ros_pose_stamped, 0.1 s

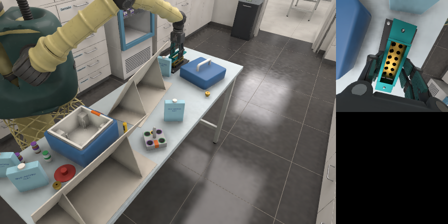R 833 110 907, 1 1 -100, -70 71 0, 49. Base. Camera 480 -1199 1589, 18 73 -67, 98 -20 4
pose: {position: {x: 0.8327, y: 0.1102, z: 0.9066}, orientation: {x: -0.378, y: 0.926, z: 0.002, w: 0.005}}
gripper: {position: 0.0493}
base: {forward: 0.0000, left: 0.0000, turn_left: 0.000}

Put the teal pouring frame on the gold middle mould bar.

pose: {position: {x: 0.8325, y: 0.1099, z: 0.8995}, orientation: {x: -0.378, y: 0.926, z: 0.002, w: 0.005}}
gripper: {position: 0.0395}
base: {forward: 0.0002, left: 0.0000, turn_left: 0.000}
